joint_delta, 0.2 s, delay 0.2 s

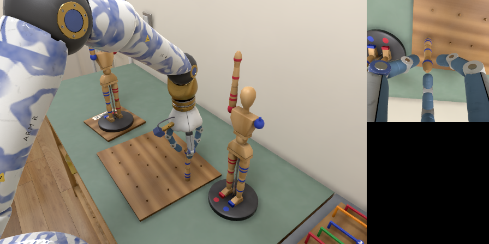R joints -23 36 -3 91 0 49 -47, 551 182 136, 7 0 -100, 38 92 2, 32, tips 0 -24 146, 21 12 146, -21 12 146. Torso joints 590. Base. Camera 204 -283 624, 48 67 -56, 81 -59 -1

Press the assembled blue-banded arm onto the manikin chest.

R487506488529499447535501t500500500i501500500m500500500 B500500500
